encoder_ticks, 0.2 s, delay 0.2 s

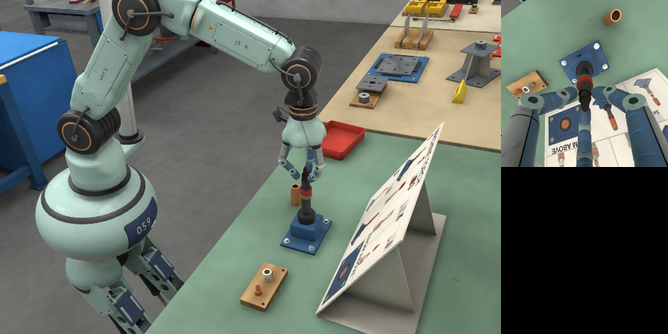R joints -5 24 86 -1 62 -23, 529 51 189, 0 0 -100, 88 48 0, 23, tips 0 -19 146, 17 10 147, -17 10 146. Torso joints 283. Base. Camera 802 -795 803, -36 75 -55, 92 38 -9
1985,2327,3024,2039,2755,1787,23,0,-19,146,17,10,147,-17,10,146,283,0,0,2048

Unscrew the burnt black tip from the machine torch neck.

1984,2327,3023,2036,2757,2360,23,0,-19,146,17,10,147,-17,10,146,283,0,0,2048
